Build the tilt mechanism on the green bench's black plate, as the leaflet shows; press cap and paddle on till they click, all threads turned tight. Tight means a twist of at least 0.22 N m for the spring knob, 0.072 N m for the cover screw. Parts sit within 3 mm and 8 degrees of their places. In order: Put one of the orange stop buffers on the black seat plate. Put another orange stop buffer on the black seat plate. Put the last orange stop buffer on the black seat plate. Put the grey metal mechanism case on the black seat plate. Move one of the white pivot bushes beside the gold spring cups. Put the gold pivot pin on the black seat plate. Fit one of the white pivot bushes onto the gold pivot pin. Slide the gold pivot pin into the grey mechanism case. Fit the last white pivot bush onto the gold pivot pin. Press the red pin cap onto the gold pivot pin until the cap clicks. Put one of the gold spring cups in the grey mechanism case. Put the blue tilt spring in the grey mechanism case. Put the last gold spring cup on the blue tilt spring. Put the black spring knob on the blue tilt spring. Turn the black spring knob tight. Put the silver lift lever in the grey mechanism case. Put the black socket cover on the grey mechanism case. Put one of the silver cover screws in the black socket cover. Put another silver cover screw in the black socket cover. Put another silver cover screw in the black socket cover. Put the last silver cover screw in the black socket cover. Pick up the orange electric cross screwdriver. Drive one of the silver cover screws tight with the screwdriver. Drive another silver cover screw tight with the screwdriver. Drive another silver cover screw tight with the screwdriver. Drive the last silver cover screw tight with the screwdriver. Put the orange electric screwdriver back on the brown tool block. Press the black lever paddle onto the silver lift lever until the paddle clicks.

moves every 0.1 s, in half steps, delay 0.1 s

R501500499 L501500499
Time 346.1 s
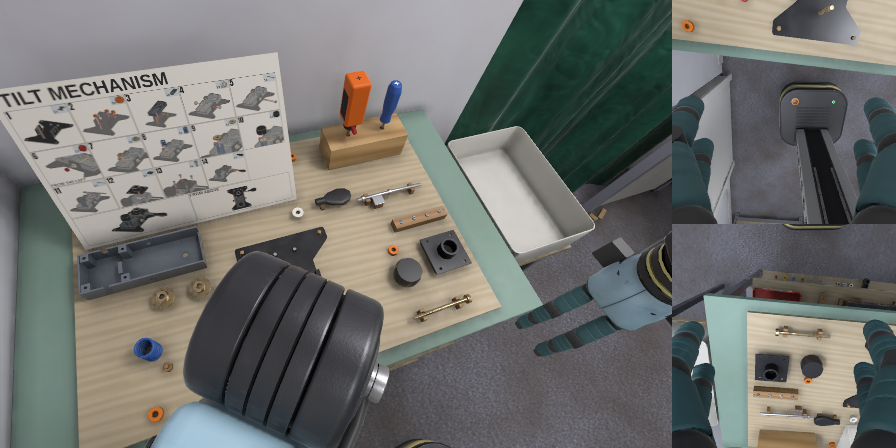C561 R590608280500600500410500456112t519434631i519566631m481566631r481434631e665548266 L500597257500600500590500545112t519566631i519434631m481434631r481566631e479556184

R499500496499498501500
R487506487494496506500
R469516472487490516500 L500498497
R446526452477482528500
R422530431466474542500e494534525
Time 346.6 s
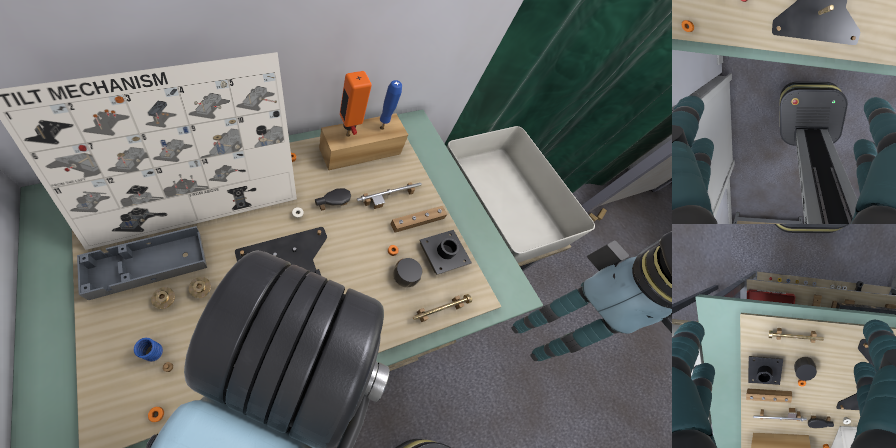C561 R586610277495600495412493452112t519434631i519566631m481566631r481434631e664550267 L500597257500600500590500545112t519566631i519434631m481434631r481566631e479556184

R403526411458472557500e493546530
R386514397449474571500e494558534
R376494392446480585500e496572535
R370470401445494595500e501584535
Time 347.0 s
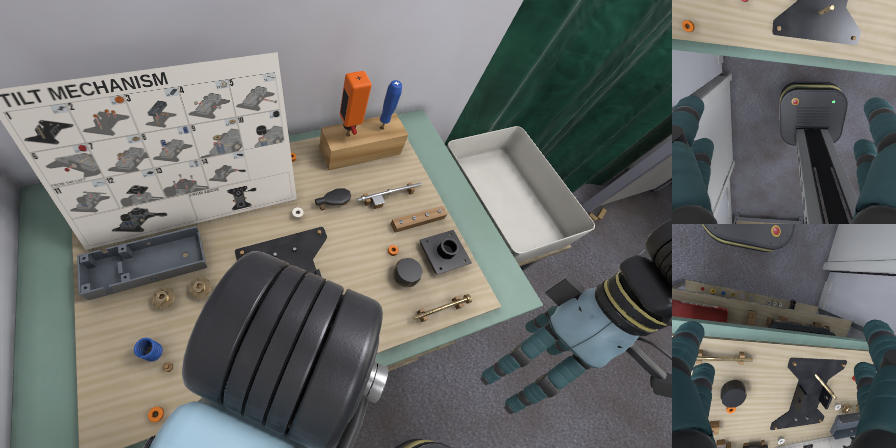C561 R568614261466588467430453446112t519434631i519566631m481566631r481434631e663559273 L500597257500600500590500545112t519566631i519434631m481434631r481566631e479556184

R371448425445512600500e504596533
R381432463446532599500e507604527
R395422514445558589500e510606518
R409412565436582572500e507604513
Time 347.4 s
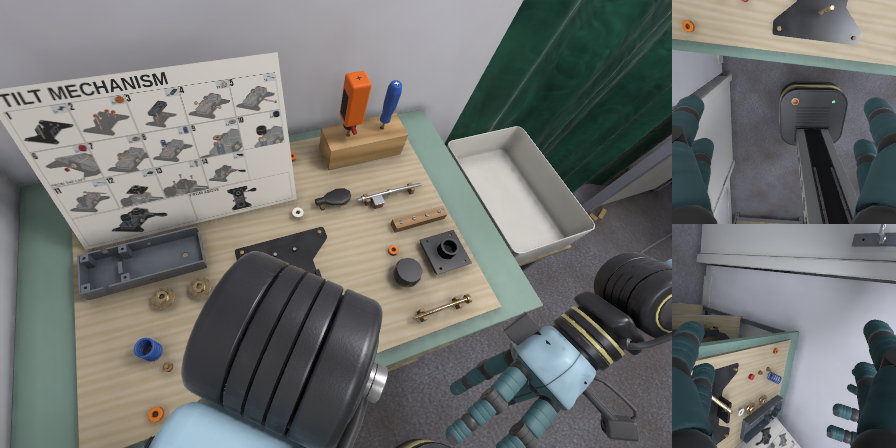C561 R545604249424541450469409473112t519434631i519566631m481566631r481434631e663575278 L500597257500600500590500545112t519566631i519434631m481434631r481566631e479556184

R425408609419600549500
R449414639400606532500
R477440653385606518500e482576504
R508478653378600508500e484578501
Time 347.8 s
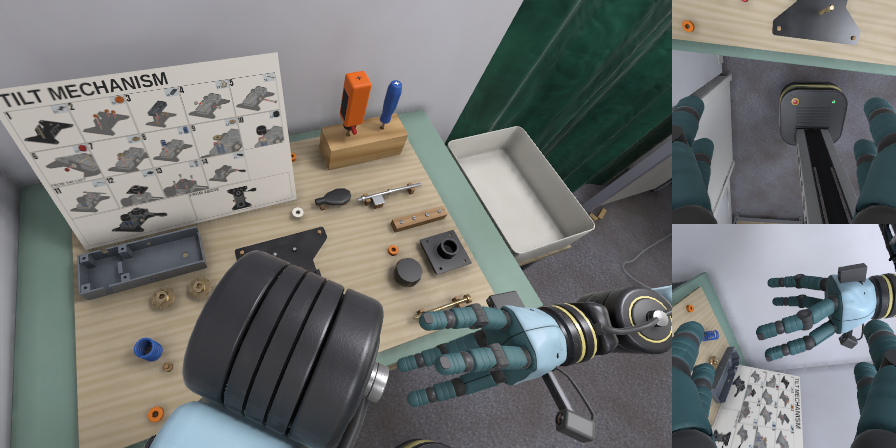C561 R531588269400501494497405532112t519434631i519566631m481566631r481434631e662587279 L500597257500600500590500545112t519566631i519434631m481434631r481566631e479555184

R535524637377594498500e482576499
R556562610380586490500e482570496
R572586578388578481500e486560494
R581598544398568477500e487552493
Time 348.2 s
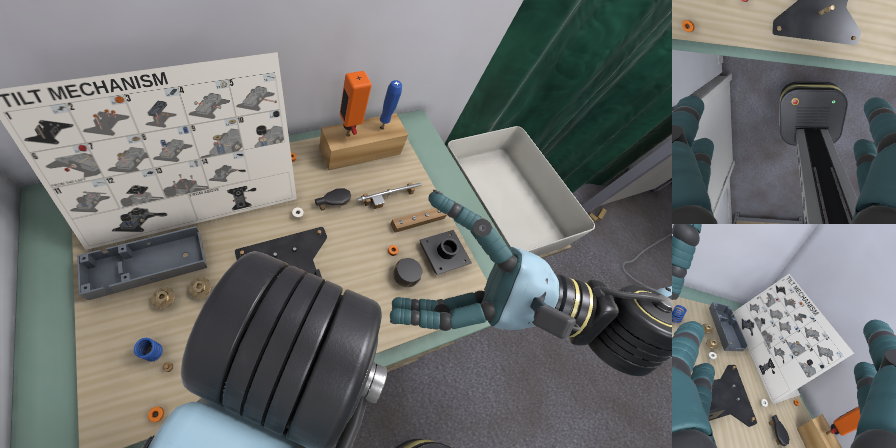C561 R537592293411518543529449581112t519434631i519566631m481566631r481434631e660599279 L500597257500600500590500545112t519566631i519434631m481434631r481566631e479556184

R583598516410558472500e490544493
R581590496422548470500e489542492
R575578482435538472500e489536492
R565562477449530474500e490530493
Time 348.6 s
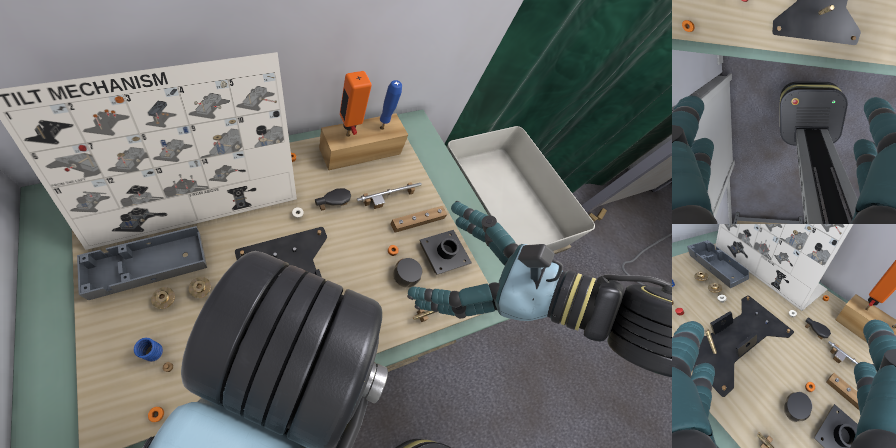C561 R551610297433556549552488585112t519434631i519566631m481566631r481434631e659607277 L500597257500600500590500545112t519566631i519434631m481434631r481566631e479555184

R552544479462522479500e494524494
R537526483473514484500
R520514489
hold
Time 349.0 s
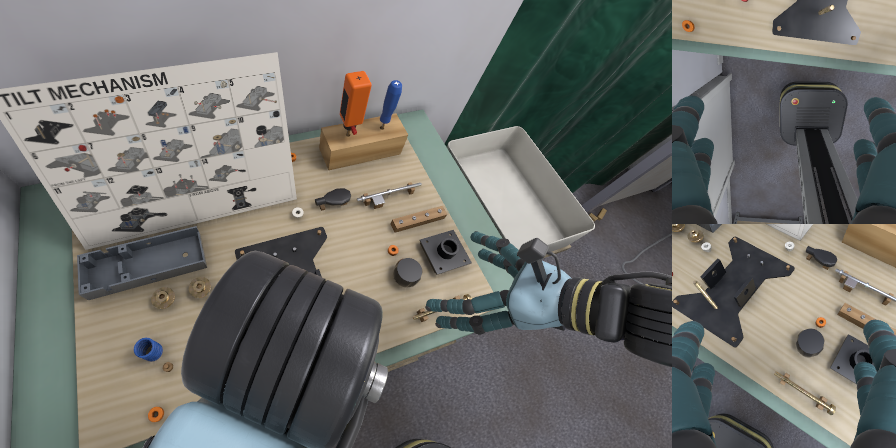C561 R560618293446573542561500579112t519434631i519566631m481566631r481434631e658609276 L500597257500600500590500545112t519566631i519434631m481434631r481566631e479556184

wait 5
R503498497
hold
hold
hold
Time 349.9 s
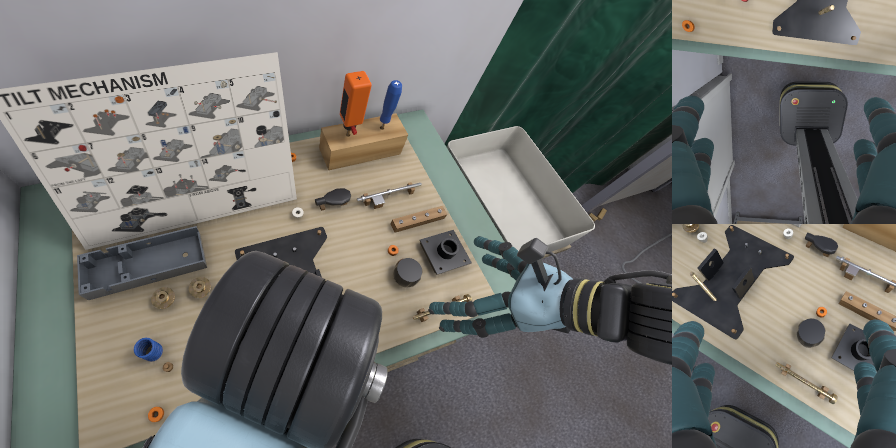C561 R560618293447574541562500579112t519434631i519566631m481566631r481434631e658609276 L500597257500600500590500545112t519566631i519434631m481434631r481566631e479556184

B501500500
B508503497
B519507493
B530510489
B539513487
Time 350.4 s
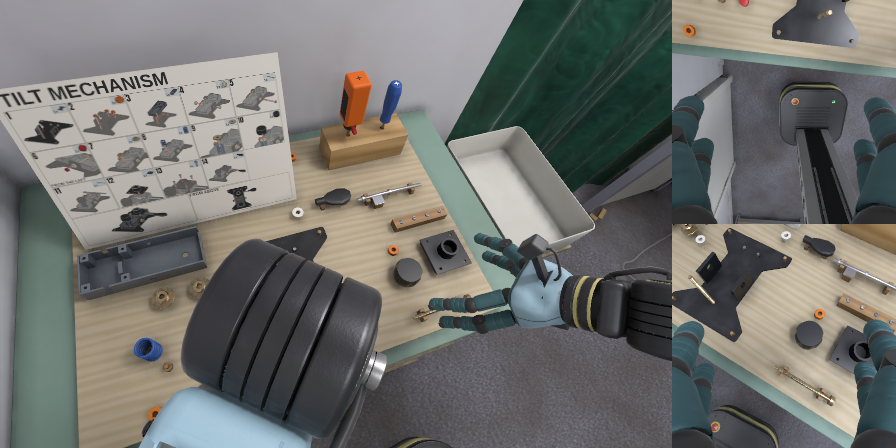C561 R558618298448574543563500577112t519434631i519566631m481566631r481434631e655609280 L497597263500600500590500543112t519566631i519434631m481434631r481566631e474556192

B545515485
B549516483
B549516482
B547515483
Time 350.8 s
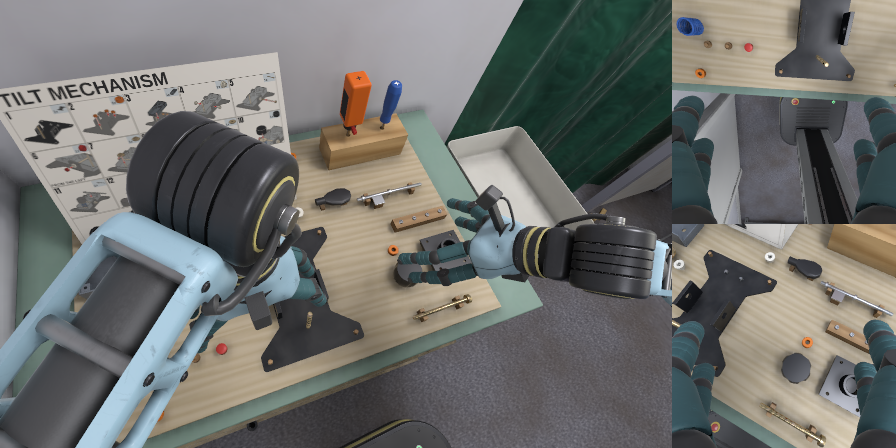C561 R549618314450574545567500575112t519434631i519566631m481566631r481434631e645609293 L487598282500600500592500539112t519566631i519434631m481434631r481566631e460556214

B541514486
B533511489
R503496494 B523508492
B512504496
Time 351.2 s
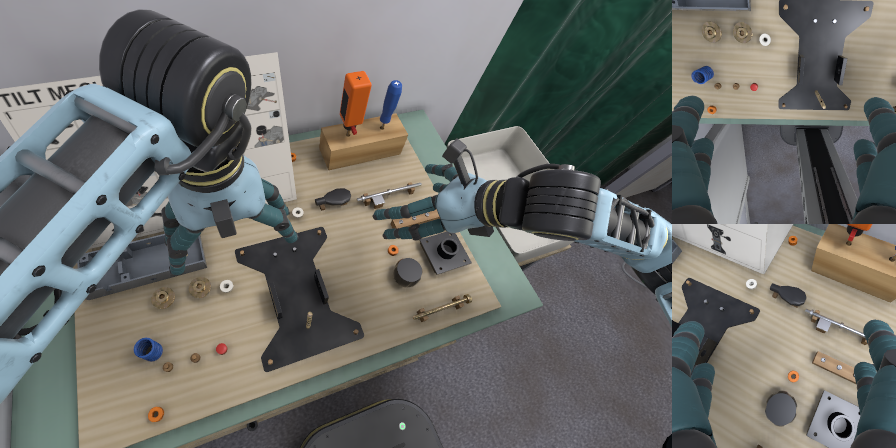C561 R542618329452574546570500572112t519434631i519566631m481566631r481434631e638609303 L479598299500600500594500535112t519566631i519434631m481434631r481566631e450555229

hold
hold
hold
hold
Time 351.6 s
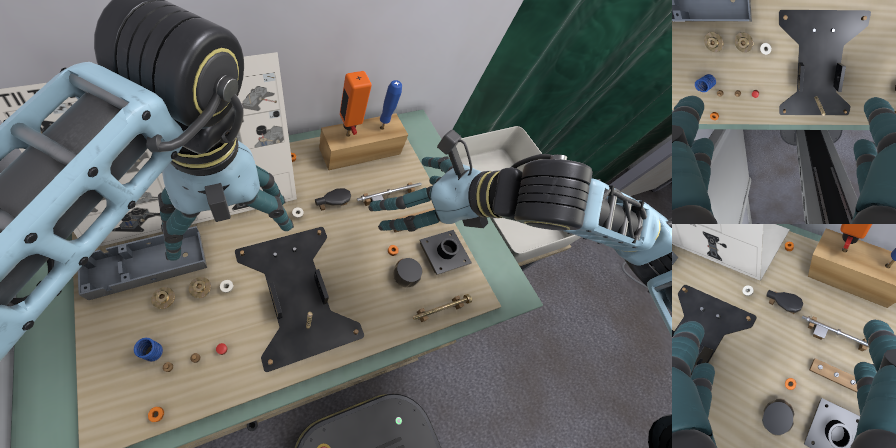C561 R543617329452574547570500572112t519434631i519566631m481566631r481434631e638609303 L479597300500600500594500535112t519566631i519434631m481434631r481566631e450555230

hold
hold
hold
hold
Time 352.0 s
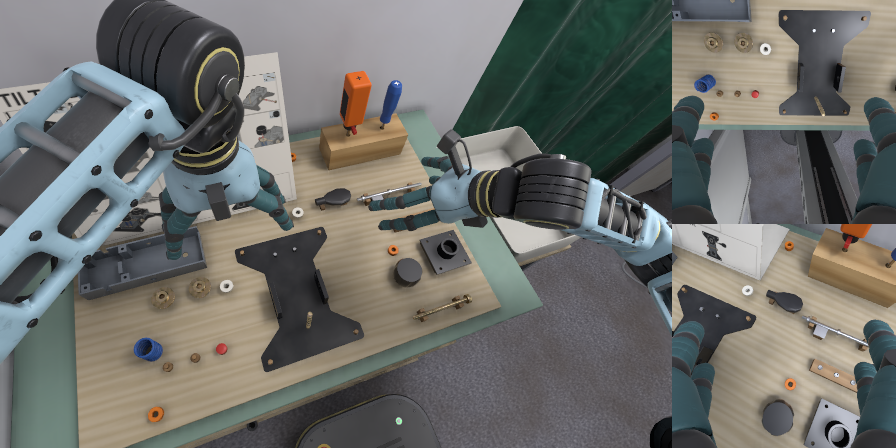C561 R542618330452574547570500572112t519434631i519566631m481566631r481434631e638609303 L478598301500600500594500535112t519566631i519434631m481434631r481566631e450556230

hold
hold
hold
L504500499501500499500
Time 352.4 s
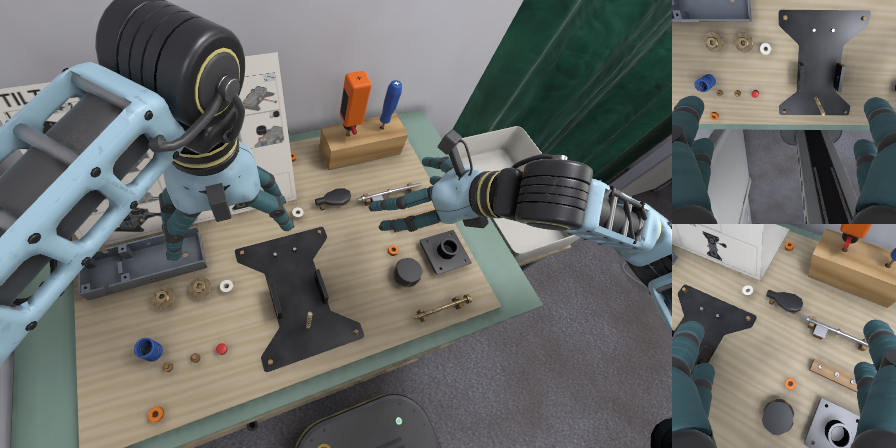C561 R542618330452574547570500572112t519434631i519566631m481566631r481434631e638609303 L478597300500600500594500535112t519566631i519434631m481434631r481566631e450556230

L513504501503496492500
L533510507504492482500
L555518516507486467500
L581520521511476452500
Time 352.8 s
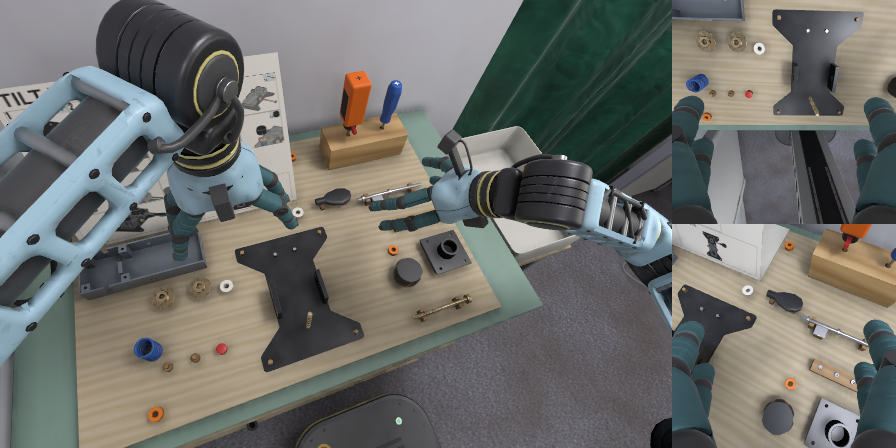C561 R542618330452574547570500572112t519434631i519566631m481566631r481434631e638609303 L482599302507600502592493537112t519566631i519434631m481434631r481566631e449557231

L603516527511466435500
L620502530507454419500
L630482534502444402500
L626456538490432388500
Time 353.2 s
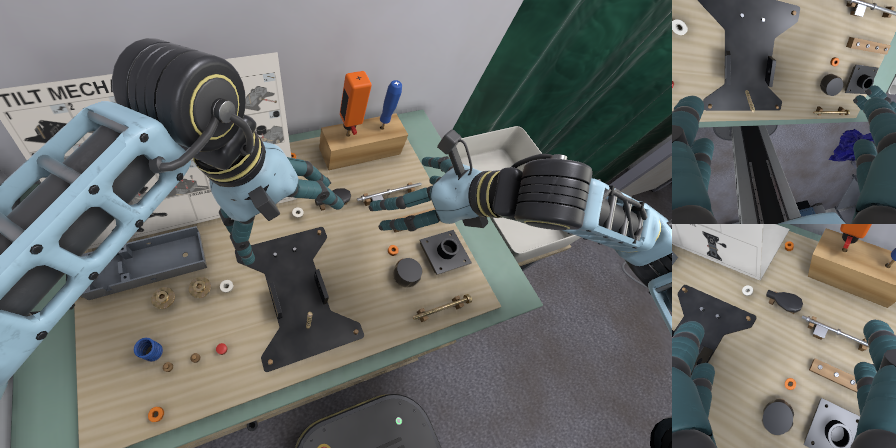C561 R542618330452574547570500572112t519434631i519566631m481566631r481434631e638609303 L501601307543589513572458554112t519566631i519434631m481434631r481566631e446565231

L607428545478420373500e472576486
L576404554462412360500e470582476
L530390564446406350500e472586469
L474390574432404342500e476582465
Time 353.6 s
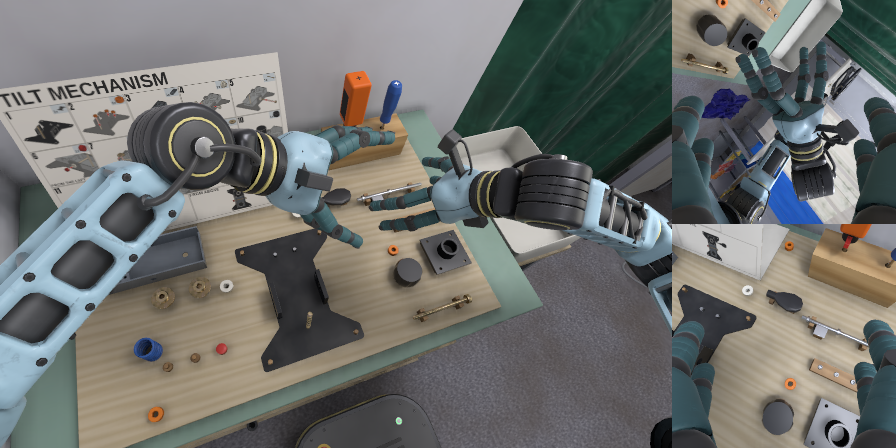C561 R542618330452574547570500572112t519434631i519566631m481566631r481434631e638609303 L520587316583542536496441580112t519566631i519434631m481434631r481566631e441577227

L416406578421406333500e480578455
L370438576408408323500e482574448
L342480565396414310500
L334524546391424298500e492564455
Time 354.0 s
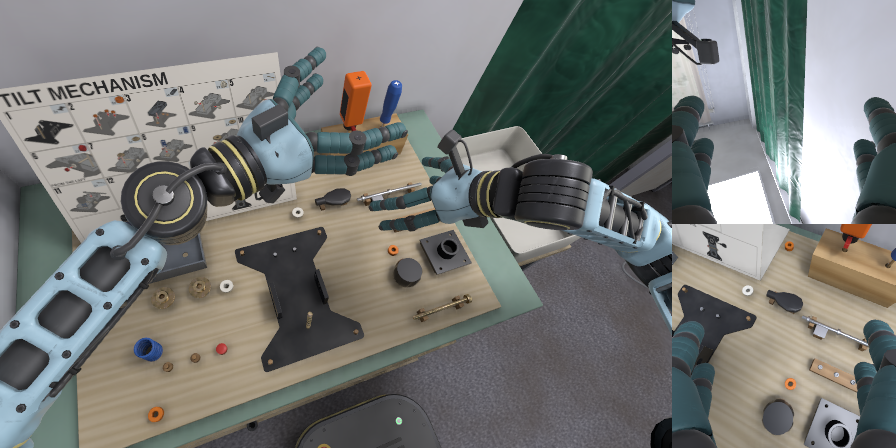C561 R542618330452574547570500572112t519434631i519566631m481566631r481434631e638609303 L505571331564489576428527564112t519566631i519434631m481434631r481566631e438589219

L346562524394434292500e496556462
L363590498406438295500e499550465
L380606473417436303500e501546467
L395614449425430317500e501542465
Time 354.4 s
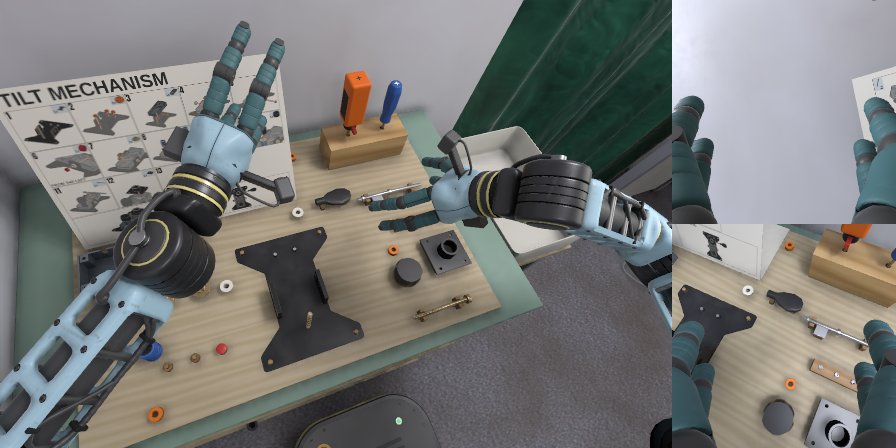C561 R542618330452574547570500572112t519434631i519566631m481566631r481434631e638609303 L477582335513498599508600501112t519566631i519434631m481434631r481566631e437597212

L415616429432426333500e503532469
L434612414438424353500e501524467
L449604401444424375500e503520469
L459592391448426400500e501516465
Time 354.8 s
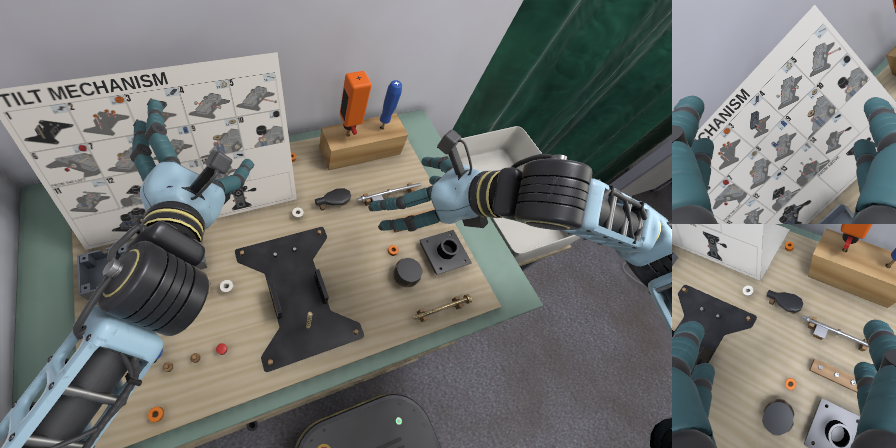C561 R542618330452574547570500572112t519434631i519566631m481566631r481434631e638609303 L462602323488539591590544494112t519566631i519434631m481434631r481566631e437602205

L465574391453434425500e503510469
L469554401460444449500e503508475
L476538419469456469500e500504477
L483524441477470480500e501504487
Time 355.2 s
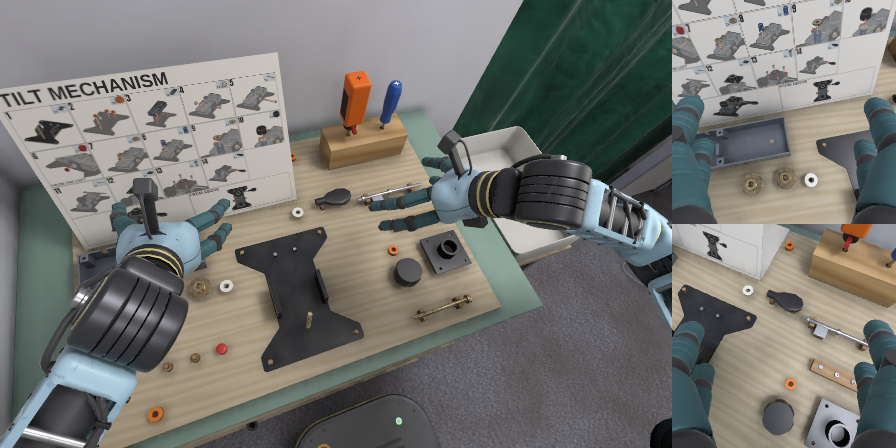C561 R542618330452574547570500572112t519434631i519566631m481566631r481434631e638609303 L455615305480567571597504524112t519566631i519434631m481434631r481566631e438603199

L489512463484482490500
hold
L499502493
hold
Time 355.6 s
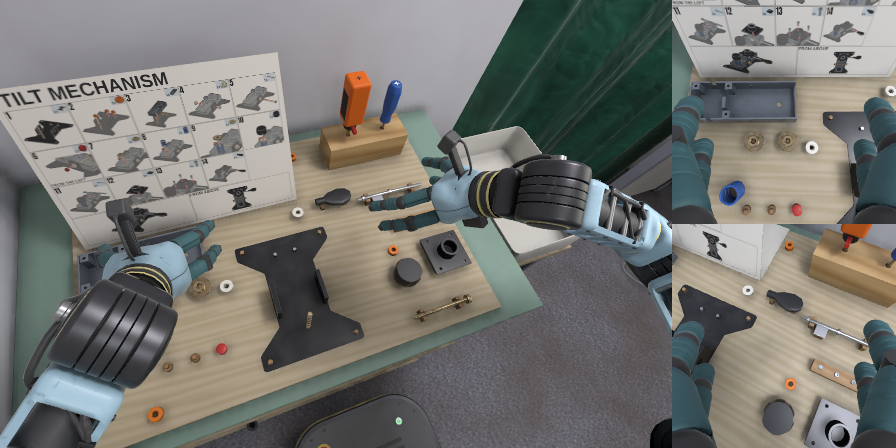C561 R542618330452574547570500572112t519434631i519566631m481566631r481434631e638609303 L453618298477574563594500534112t519566631i519434631m481434631r481566631e438603198

hold
L503498497
R503506497500502500500t500507500i500493500m500493500r500507500
R506532497503512500500t500512500i500488500m500488500r500512500
R511564497504522501500t500511500i500489500m500488500r500511500
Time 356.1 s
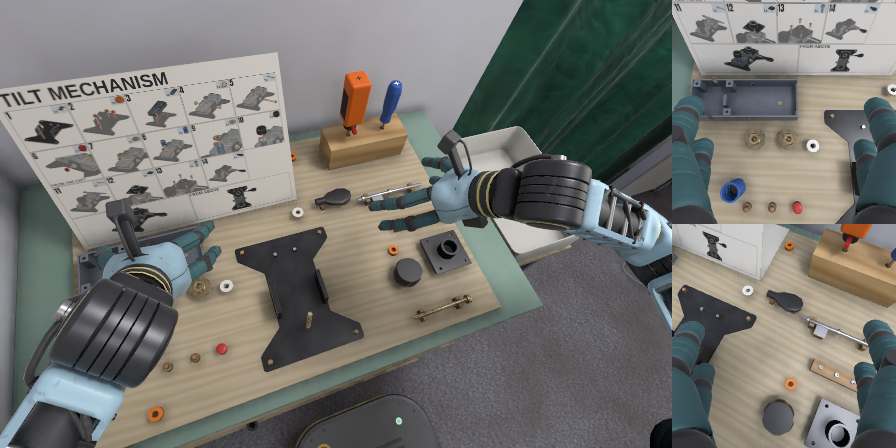C561 R542619330453574547570500571108t519438631i519562631m481563631r481438631e638610303 L453618298477575563594500534112t519566631i519434631m481434631r481566631e438603198

R517600494508534503500t500511500i500489500m500489500r500511500
R520622494511542506500t500511500i500489500m500489500r500511500
R521634493514546509500t500511500i500489500m500489500r500511500e504562462
R520630492516544510500t500511500i500489500m500489500r500511500e500570455
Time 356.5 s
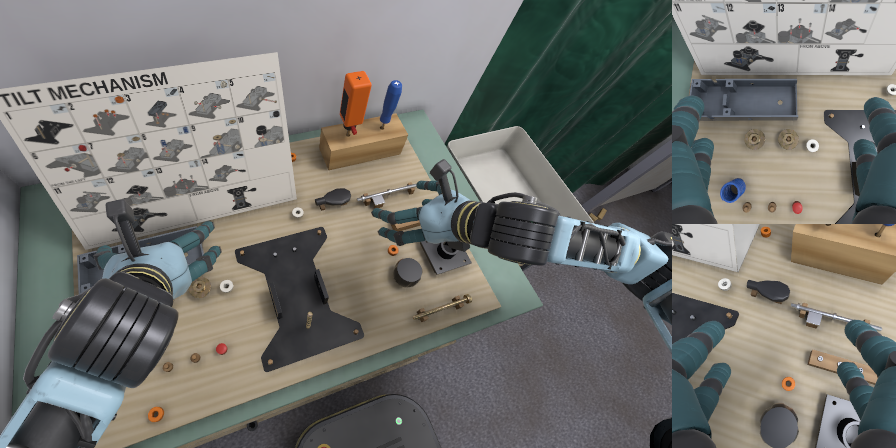C561 R545636330462571560584498555080t519453631i519549632m481548632r481451632e639620298 L453618298477575563594500534112t519566631i519434631m481434631r481566631e438603198

R517610492516536510500t500511500i500489500m500489500r500511500e496572448
R513582493511526508500t500511500i500489500m500489500r500511500e493566450
R508548494t500512500i500489500m500489500r500511500e494542466
R506522497t500512500i500489500m500488500r500511500
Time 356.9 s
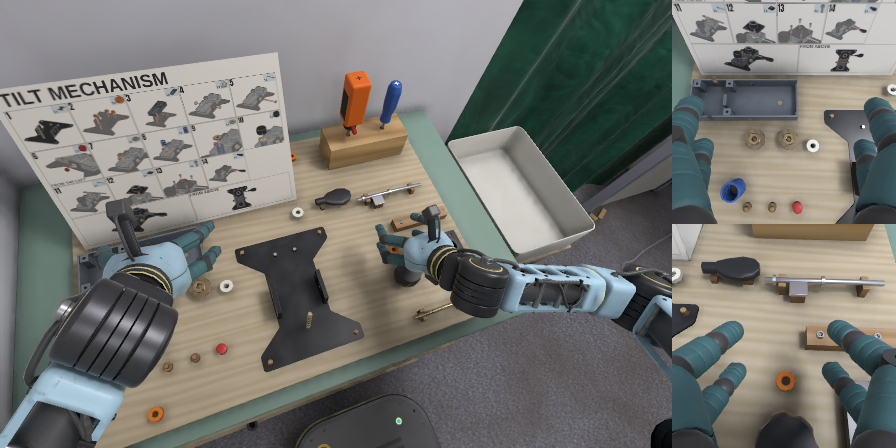C561 R548654329472564572593500536054t519467631i519536632m481536632r481464632e639631290 L453618298477575563594500534112t519566631i519434631m481434631r481566631e438603198

Rt500506500i500489500m500489500r500511500
Rt500504499i500494499m500494499r500506499
Rt500503499
R501502499500502500500t500506499i500494498m500493498r500506498
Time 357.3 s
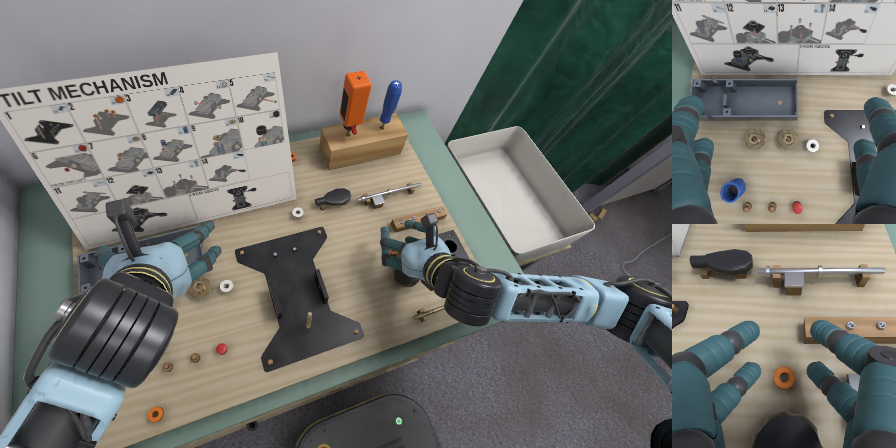C561 R548656329473563572594500535034t519476631i519526631m481525631r481474631e639631289 L453618298477575563594500534112t519566631i519434631m481434631r481566631e438603198

R503520500t500502499i500496499m500496499r500504499e499516484
R506538500503502500500t500504499i500491498m500491498r500509498e500526472
R506546500t500497501i500501501m500502501r500499501e501532462
R506540500e500530466
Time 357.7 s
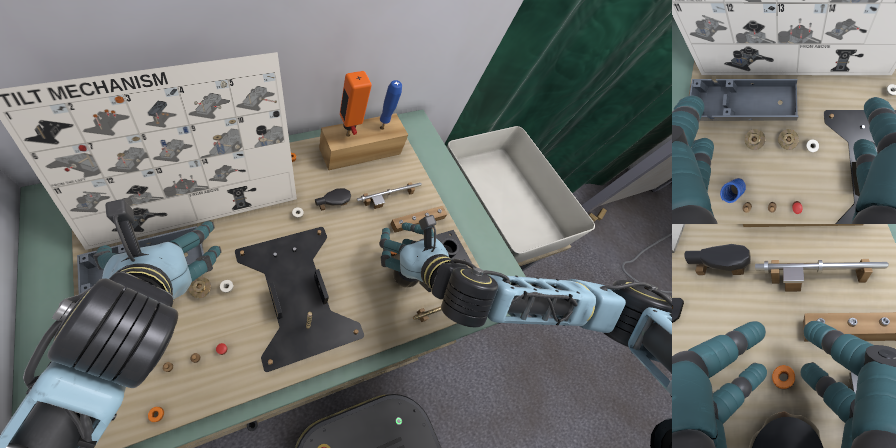C561 R548661330473563573594500534024t519480630i519520630m481519630r481481630e639635285 L453618298477575563594500534112t519566631i519434631m481434631r481566631e438603198

R503524500500500500500e499520476
R501510499
hold
Rr500498501
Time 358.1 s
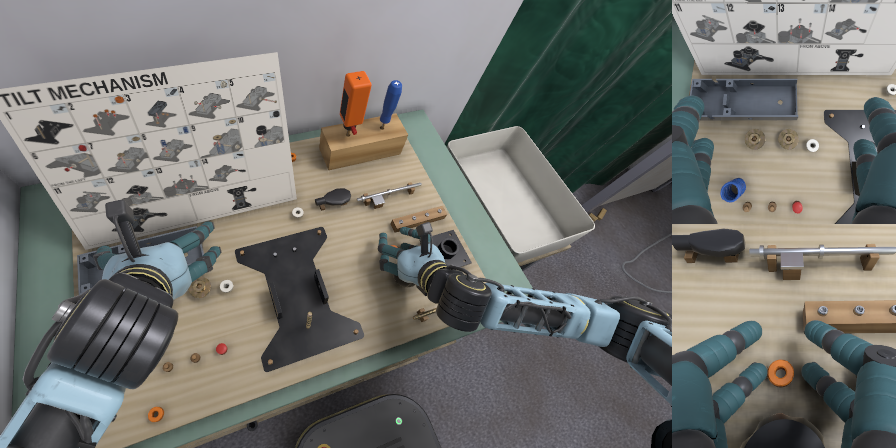C561 R549663330473562574594500534031t519476631i519523631m481522631r481478631e639637282 L453618298477575563594500534112t519566631i519434631m481434631r481566631e438603198

Rr500497501
Rm500502501
R501502499r500496501
R501498499t500506500i500495500m500496501r500503501e499508493
Rm500496500r500504500
Rt500506500i500495500m500495500r500505500
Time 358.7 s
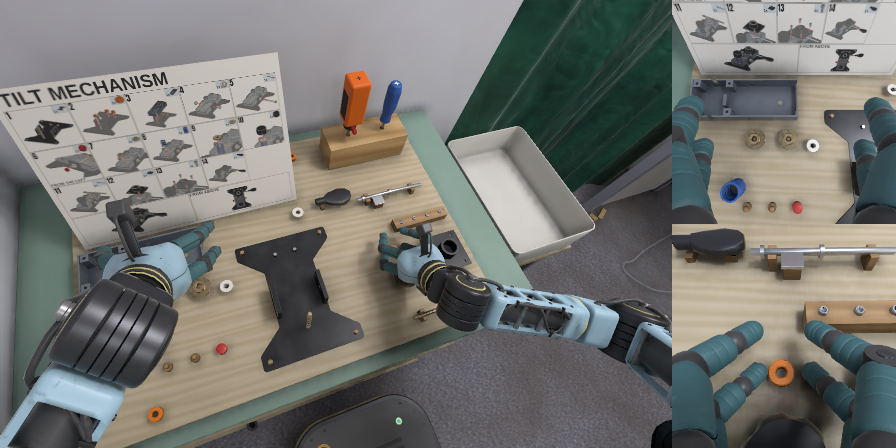C561 R549663330473563573594500534024t519481631i519520631m481521632r481480631e639638281 L453618298477575563594500534112t519566631i519434631m481434631r481566631e438603198

Rt500504500i500495500m500494500r500505500
Rt500502499i500497499m500495499r500503499
Rt500503499i500497499m500495499r500503499
R501494499i500497499r500503499
R501476499i500498500e494506494
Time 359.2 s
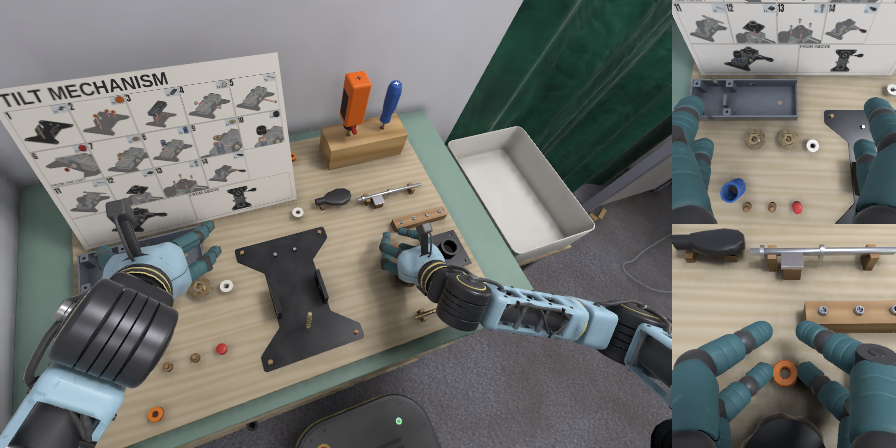C561 R549663330474563573594500534015t519485631i519516630m481518631r481483631e639638281 L453618298477575563594500534112t519566631i519434631m481434631r481566631e438603198

R501460499e490510490
R501466499e492510492
Re496506496
R503494500
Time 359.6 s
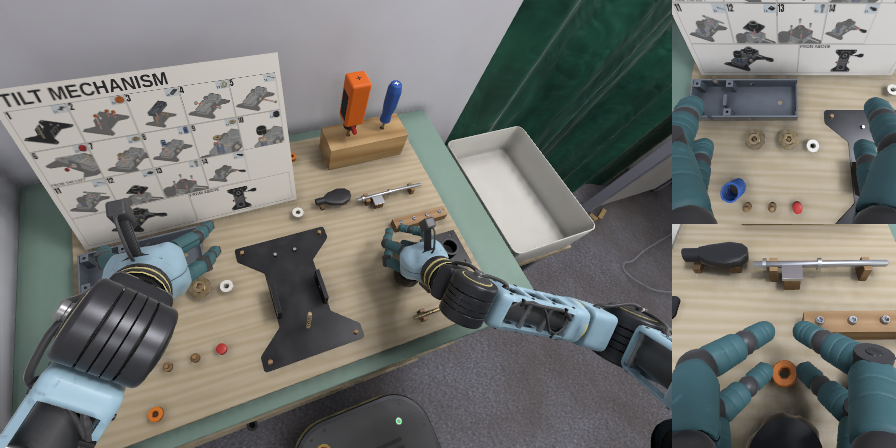C561 R549658330473563573594500534012t519486630i519514630m481517631r481483631e637640280 L453618298477575563594500534112t519566631i519434631m481434631r481566631e438603198

hold
Rt500499501i500501501m500498500r500502501
Rm500497500
hold
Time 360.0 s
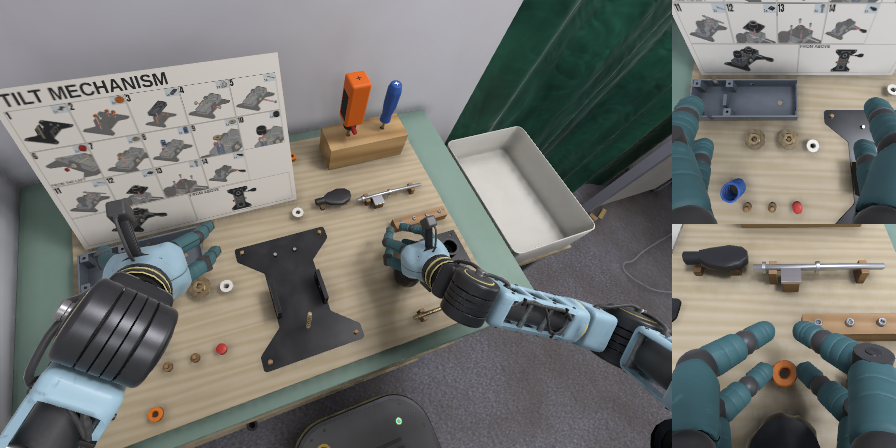C561 R549658330474563573594500534013t519485631i519515631m481517632r481483632e637640280 L453618298477575563594500534112t519566631i519434631m481434631r481566631e438603198

Rm500496499r500503499
hold
Rr500504499 Le504520507
Rm500496499r500504499 Le514550517
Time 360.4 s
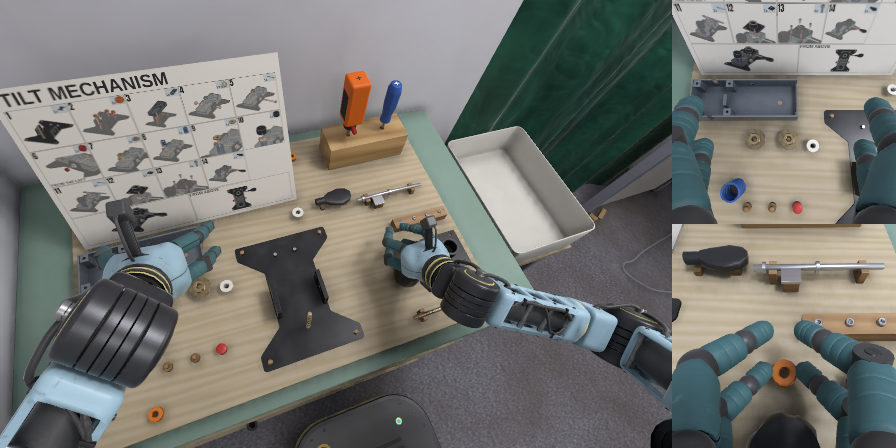C561 R549658330474563573594500534014t519485631i519515631m481517632r481483632e637640280 L453618298477575563594500534112t519566631i519434631m481434631r481566631e438603198

Rr500505499 Le527580530
Rm500495498r500505498 Le538596538
Le548600545
L501500499501498501500e559598551
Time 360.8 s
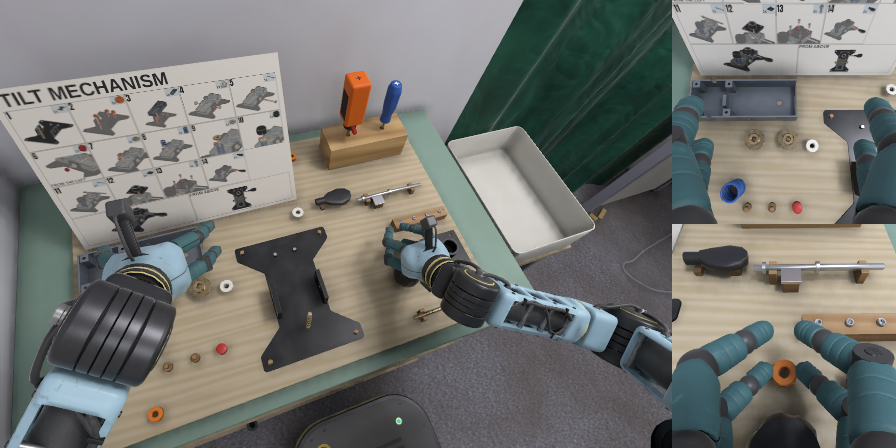C561 R549658330474563573594500534014t519485631i519515631m481516632r481483632e637640280 L453618298478575563594500534112t519566631i519434631m481434631r481566631e443618204

Rm500495498r500505498 Le568594557
Rr500506498 L501498499e569580555
Rm500494498 Le549552541
Rr500506497
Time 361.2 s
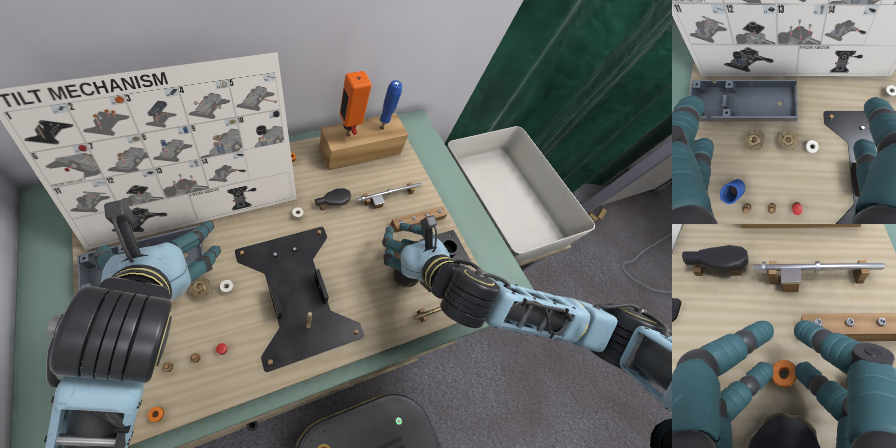C561 R549658330474563573594500534014t519485631i519515631m481516631r481483632e637640280 L453618298477574563594500534112t519566631i519434631m481434631r481566631e454632212

hold
Rr500507497
hold
Rm500493498r500507498
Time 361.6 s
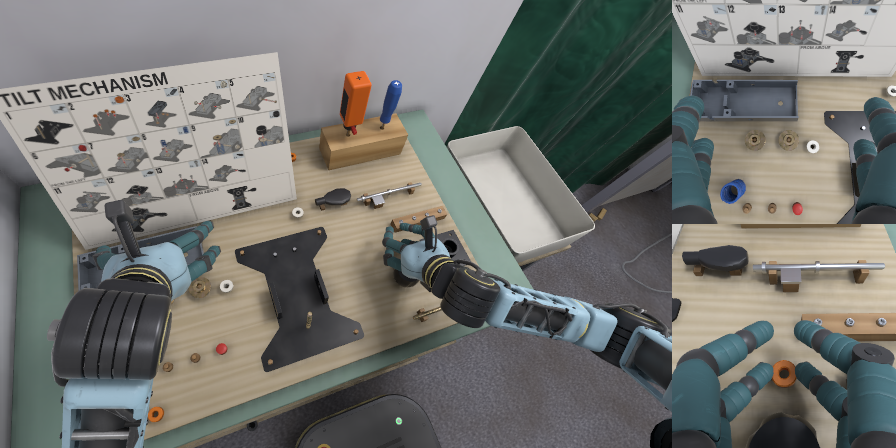C561 R549658330473563573594500534014t519485631i519515631m481516631r481484631e637640280 L453618298477574563594500534112t519566631i519434631m481434631r481566631e455633213

R489498497500498500500 L500506489499506499500t500489500i500511500m500511500r500489500
R465496496500494500500r500508498 L496522467500516497500t500488500i500512500m500512500r500488500
R432492494499488499500 L493544442501530496500t500489500i500511500m500511500r500489500
R404488491499482499500e424506523 L489564418503544494500t500489499i500510499m500510499r500489499
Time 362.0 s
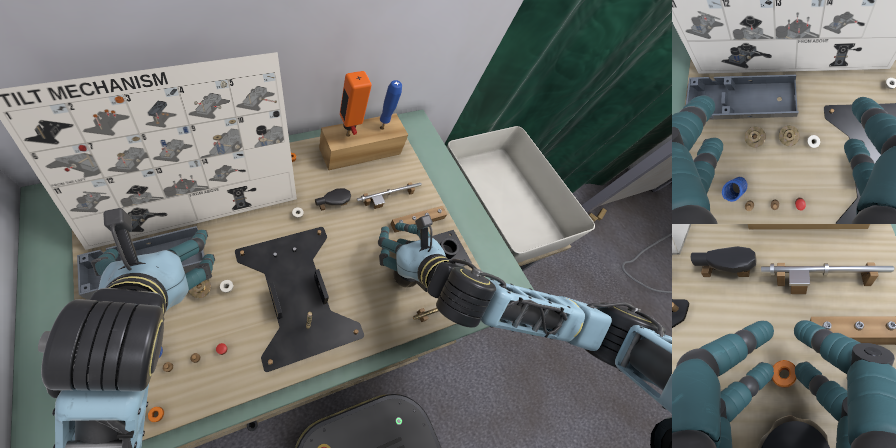C561 R543658329471563572593500537014t519485631i519515631m481516631r481484631e633641281 L453622294483574565596499526093t519554631i519445631m481445631r481555631e457636206

R383484490499476499500m500492498e409500525 L486576401506554494500t500489500i500511500m500511500r500489500
R373484489499474501500r500508498e404494525 L483582392510558496500t500489500i500511500m500511500r500489500e591542370
R368484490499474501500e400490521 L483584390514558497500t500488500i500512500m500512500r500488500e601536386
R368486490500474503500m500492497e400486518 L483586387518556499500t500488500i500511500m500511500r500489500e601524405
